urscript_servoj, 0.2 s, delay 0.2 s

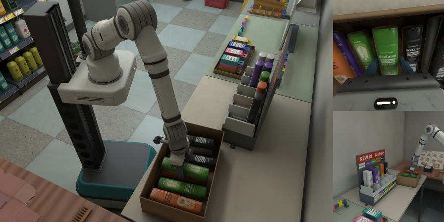R joints 46 50 106 20 16 128, 457 -376 59, 17 -4 -99, 22 98 0, 60. Torso joints 608. Base. Camera 456 -936 937, -8 70 -71, 99 11 -1
servoj([0.7966, 0.8811, 1.8522, 0.3462, 0.2776, 2.2360])
rq_move(115)
set_torso([0.608])
set_base([0.000, 0.000, 0.0000])

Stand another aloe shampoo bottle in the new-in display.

servoj([0.7965, 0.8864, 1.8496, 0.3497, 0.2751, 2.2325])
rq_move(152)
